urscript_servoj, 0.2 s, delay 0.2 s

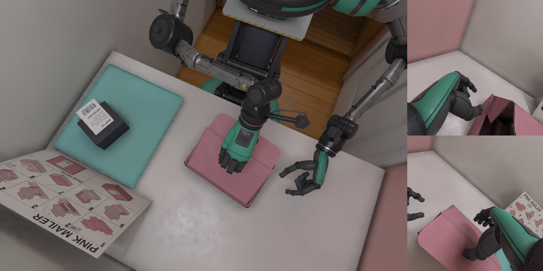R joints 65 3 -63 89 25 -99 65, 504 92 996, -5 -1 -100, 100 -3 -5, 72, tips 15 3 124, 21 91 126, 4 91 125, -13 91 122, -27 92 108. L joints -9 49 -7 116 17 -27 103, 515 251 927, 54 -69 -48, -78 -63 2, 20, tips 15 -23 124, 15 -72 125, 6 -44 74, -10 -40 66, -21 -39 59. Torso joints 304. Base. Camera 685 61 1696, -26 -12 -96, -39 92 -1
servoj([1.1285, 0.0516, -1.1066, 1.5470, 0.4298, -1.7296, 1.1371]) # right
rq_move(63) # right
set_thumb([0.015, 0.003, 0.124]) # right
set_index([0.021, 0.091, 0.126]) # right
set_middle([0.004, 0.091, 0.125]) # right
set_ring([-0.013, 0.091, 0.122]) # right
set_little([-0.027, 0.092, 0.108]) # right
servoj([-0.1570, 0.8574, -0.1229, 2.0326, 0.2986, -0.4724, 1.8037]) # left
rq_move(202) # left
set_thumb([0.015, -0.023, 0.124]) # left
set_index([0.015, -0.072, 0.125]) # left
set_middle([0.006, -0.044, 0.074]) # left
set_ring([-0.010, -0.040, 0.066]) # left
set_little([-0.021, -0.039, 0.059]) # left
set_torso([0.304])
set_base([0.000, 0.000, 0.0000])

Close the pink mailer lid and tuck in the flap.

servoj([1.1295, 0.0508, -1.1061, 1.5456, 0.4301, -1.7298, 1.1365]) # right
set_thumb([0.014, 0.004, 0.124]) # right
set_index([0.021, 0.091, 0.125]) # right
set_ring([-0.013, 0.090, 0.122]) # right
servoj([0.4226, 1.1572, -0.6885, 1.7534, 1.0660, -0.2639, 1.2277]) # left
set_index([0.015, -0.071, 0.125]) # left
set_ring([-0.010, -0.041, 0.065]) # left
set_base([0.000, 0.000, 0.0001])
